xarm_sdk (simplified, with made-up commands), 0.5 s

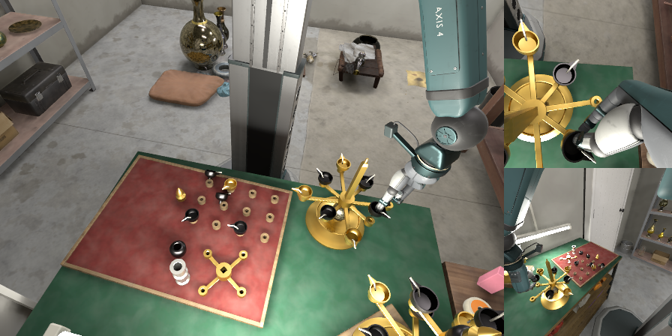R 415 431 160, 49 -36 -80, -65 46 -60, 0, tips 16 40 124, 16 56 125, 6 44 70. Base. Camera 844 251 700, -61 -19 -77, -33 94 3
arm.set_servo_cartesian([415.2, 431.1, 160.5, -143.0, -0.5, -125.6])
arm.set_gripper_position(0)
arm.move_thumb(15.9, 39.9, 124.3)
arm.move_index(16.1, 56.0, 125.3)
arm.move_middle(6.3, 43.8, 69.7)
base.move(0.0, 0.0, 0.0)

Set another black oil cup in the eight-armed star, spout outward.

arm.set_servo_cartesian([415.3, 431.5, 148.3, -142.8, 0.0, -125.5])
arm.move_thumb(17.0, 43.0, 123.4)
arm.move_index(16.0, 52.3, 124.1)
arm.move_middle(6.3, 43.7, 69.5)
